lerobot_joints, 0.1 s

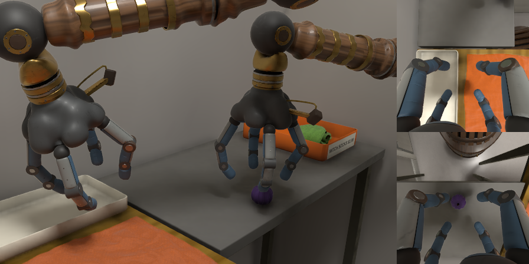R joints 48 42 -99 112 41 -100 19, 522 -76 73, 1 0 -100, 71 70 1, 92, tips 0 -55 179, 57 0 179, 0 57 179, -56 0 179. L joints -38 66 104 94 -51 -100 -17, 664 233 107, 3 -42 -91, -72 -64 28, 90, tips 0 55 179, 54 0 178, 0 -55 179, -55 0 179. Torso joints 473. Base. Camera 67 646 430, 62 -72 -31, -75 -66 4
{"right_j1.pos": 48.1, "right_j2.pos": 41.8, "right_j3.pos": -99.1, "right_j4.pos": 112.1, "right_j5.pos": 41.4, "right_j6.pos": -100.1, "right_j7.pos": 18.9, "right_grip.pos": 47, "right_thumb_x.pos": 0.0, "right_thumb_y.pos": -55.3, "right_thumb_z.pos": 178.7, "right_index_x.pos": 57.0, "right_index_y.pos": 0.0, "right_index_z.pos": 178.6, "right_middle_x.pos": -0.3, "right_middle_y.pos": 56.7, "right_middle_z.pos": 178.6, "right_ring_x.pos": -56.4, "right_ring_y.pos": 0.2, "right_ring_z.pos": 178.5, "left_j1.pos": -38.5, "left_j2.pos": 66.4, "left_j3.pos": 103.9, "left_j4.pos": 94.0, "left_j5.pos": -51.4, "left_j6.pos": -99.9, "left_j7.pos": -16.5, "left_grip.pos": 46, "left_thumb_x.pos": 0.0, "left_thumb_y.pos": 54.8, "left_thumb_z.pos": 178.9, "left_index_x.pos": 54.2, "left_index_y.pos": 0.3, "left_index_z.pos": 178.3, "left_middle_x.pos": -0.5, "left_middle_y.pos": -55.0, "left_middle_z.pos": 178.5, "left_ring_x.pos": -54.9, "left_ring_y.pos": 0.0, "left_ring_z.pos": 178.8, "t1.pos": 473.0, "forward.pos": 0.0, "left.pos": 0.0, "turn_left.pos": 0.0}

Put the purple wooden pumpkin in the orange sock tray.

{"right_j1.pos": 50.6, "right_j2.pos": 41.3, "right_j3.pos": -101.7, "right_j4.pos": 111.2, "right_j5.pos": 40.4, "right_j6.pos": -98.2, "right_j7.pos": 17.5, "right_grip.pos": 36, "right_thumb_x.pos": 0.0, "right_thumb_y.pos": -43.3, "right_thumb_z.pos": 178.7, "right_index_x.pos": 45.0, "right_index_y.pos": 0.0, "right_index_z.pos": 178.7, "right_middle_x.pos": -0.3, "right_middle_y.pos": 44.6, "right_middle_z.pos": 178.6, "right_ring_x.pos": -45.4, "right_ring_y.pos": 0.2, "right_ring_z.pos": 178.5, "left_j1.pos": -38.4, "left_j2.pos": 66.4, "left_j3.pos": 103.9, "left_j4.pos": 93.9, "left_j5.pos": -51.4, "left_j6.pos": -99.8, "left_j7.pos": -16.5, "left_grip.pos": 46, "left_thumb_x.pos": 0.0, "left_thumb_y.pos": 54.9, "left_thumb_z.pos": 178.9, "left_index_x.pos": 54.3, "left_index_y.pos": 0.3, "left_index_z.pos": 178.3, "left_middle_x.pos": -0.5, "left_middle_y.pos": -55.1, "left_middle_z.pos": 178.4, "left_ring_x.pos": -54.3, "left_ring_y.pos": 0.0, "left_ring_z.pos": 178.7, "t1.pos": 473.0, "forward.pos": 0.0, "left.pos": 0.0, "turn_left.pos": 0.0}
